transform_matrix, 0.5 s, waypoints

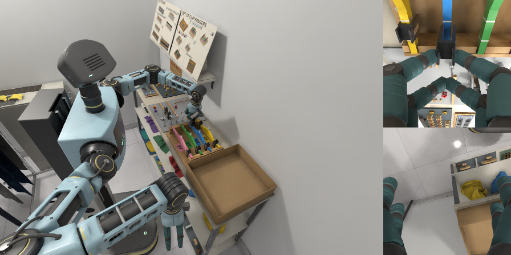R 290 -375 214, 0 0 -100, 0 100 0, 112, tips 19 -66 131, 19 66 131, -19 66 131, -19 -66 131. L 503 282 124, -6 26 -97, -96 -27 -1, 13, tips 19 13 129, 19 -16 131, -19 -5 127, -19 3 126. Base. Camera 260 -618 874, 20 71 -67, 98 -20 7
right matrix: -1.000 -0.001 -0.002 0.290 -0.001 1.000 0.001 -0.375 0.002 0.001 -1.000 0.214; gripper: 0.112; thumb: 0.019 -0.066 0.131; index: 0.019 0.066 0.131; middle: -0.019 0.066 0.131; ring: -0.019 -0.066 0.131
left matrix: 0.261 -0.964 -0.056 0.503 -0.929 -0.266 0.255 0.282 -0.261 -0.014 -0.965 0.124; gripper: 0.013; thumb: 0.019 0.013 0.129; index: 0.019 -0.016 0.131; middle: -0.019 -0.005 0.127; ring: -0.019 0.003 0.126
base: 0.000 0.000 0.000

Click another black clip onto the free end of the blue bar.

right matrix: -1.000 -0.001 -0.001 0.290 -0.001 1.000 0.001 -0.376 0.001 0.001 -1.000 0.214
left matrix: 0.274 -0.962 -0.007 0.501 -0.923 -0.265 0.279 0.282 -0.270 -0.070 -0.960 0.118; gripper: 0.000; thumb: 0.019 -0.025 0.101; index: 0.019 0.037 0.070; middle: -0.019 0.036 0.081; ring: -0.019 -0.036 0.081
